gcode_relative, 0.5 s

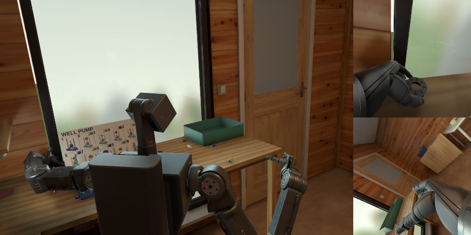R 399 -432 172, 75 65 12, 66 -74 -16, 81, tips 13 -10 103, 18 89 104, 3 90 105, -11 90 102, -24 88 86. L 465 715 55, 59 -49 -64, -67 -74 -5, 32, tips 12 -8 105, 12 -67 105, 5 -37 53, -8 -34 48, -18 -34 43. Base. Camera -725 -344 656, 92 28 -26, 27 -96 -8

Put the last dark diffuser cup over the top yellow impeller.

T2 G91 G1 X-91.7 Y49.1 Z16.6 A0.4 B-7.1 C6.6 S16.3
T2 M100 (thumb) 0.5 -2.5 -0.6
T2 M100 (index) 1.1 2.1 -1.0
